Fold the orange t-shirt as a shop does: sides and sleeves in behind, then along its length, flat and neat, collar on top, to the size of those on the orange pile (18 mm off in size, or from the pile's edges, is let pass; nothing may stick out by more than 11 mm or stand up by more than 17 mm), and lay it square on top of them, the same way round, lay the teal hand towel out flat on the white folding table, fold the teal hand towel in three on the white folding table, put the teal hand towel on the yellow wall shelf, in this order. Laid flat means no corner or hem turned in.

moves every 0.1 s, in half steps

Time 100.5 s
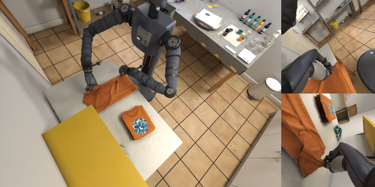C563 R432733363465587466570501429000t516539625i522551626m504548626r488547621l473550610e421690474 L496747418491599512559515421000t515463625i521450626m508450626r487453622l472451609e578694348

R526516469502484499500 L513506484501502502500
R524518469500484497500 L514508485501502502500
R524518469500482497500 L514510485501502502500
R522520470502482499500 L512510487
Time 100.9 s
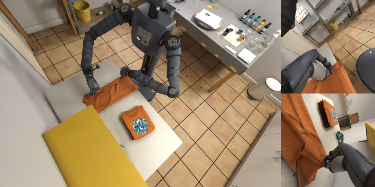C563 R438737356471588463579500438000t516539625i522551626m504548626r488547621l473550610e425692466 L499749415490599513558517420000t515463625i521450626m508450626r487453622l472451609e583693347

R519522473502484499500 L511510485501502502500
R519522476502488499500 L511510488
R517524477502490496500 L509510489
R516526478505492493500 L508512491500502500500
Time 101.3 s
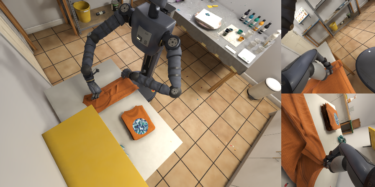C563 R441741351475589462584500445000t516539625i522551626m504548626r488547621l473550610e429694459 L501751412489598514557517420000t515463625i521450626m508450626r487453622l472451609e586693347

R516530478505492493500 L508512491
R516534478505492493500 L508514491
R513536481505494493500 L508516491
R510532484503494495500 L508514493
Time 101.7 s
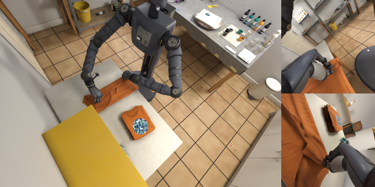C563 R445750346483592464587497450000t516539625i522551626m504548626r488547621l473550610e436696451 L503754410490598514557517420000t515463625i521450626m508450626r487453622l472451609e588693348

R508530488502494496500 L506512495500502500500
R506522492502496496500 L503508497
R503514495 L502506499
hold
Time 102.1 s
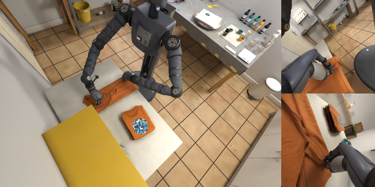C563 R446754344486593465588495453000t516539625i522551626m504548626r488547621l473550610e440697447 L504756409490598514556517419000t515463625i521450626m508450626r487453622l472451609e589694348

hold
R500500500
R500500500
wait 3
R501500502 L501500502499500498500
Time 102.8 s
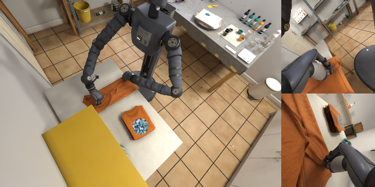C563 R446754344486593465588495452000t516539625i522551626m504548626r488547621l473550610e441697447 L504756409490598514556517419000t515463625i521450626m508450626r487453622l472451609e589694348

R501502504500498497500 L503502503496500495500
R502504506 L504502505493498495500
R505504509500500494500 L505502506493498495500
R505504512500500494500e492502509 L508504509492500494500
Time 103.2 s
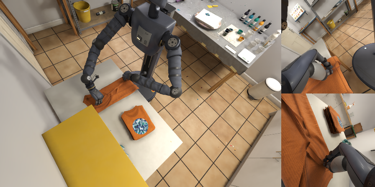C563 R447755346489593465588492453000t516539625i522551626m504548626r488547621l473550610e440698448 L505757410493599509557511419000t515463625i521450626m508450626r487453622l472451609e588693348

R504504510500500494500 L508504509491500492500
R504502507 L507502508492498494500e486496496
R504504507500500497500 L505502506493498495500
L503502503
